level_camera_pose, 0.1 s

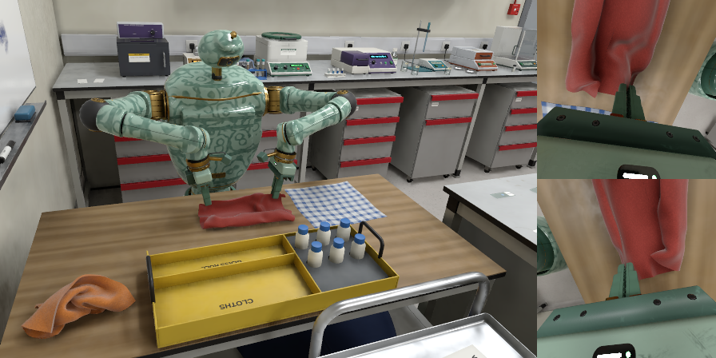R -162 618 1079, 16 99 6, 32 1 -95, 2. L 50 617 1140, -17 98 -6, -34 0 94, 4. Base. Camera 1462, 2 44 90, 100 -5 0
R460655520516599506532501405002 L513654535483598494466500594004 B500500500

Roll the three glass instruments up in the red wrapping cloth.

R461651517516599506532501405003 L514650532483598494466500594004
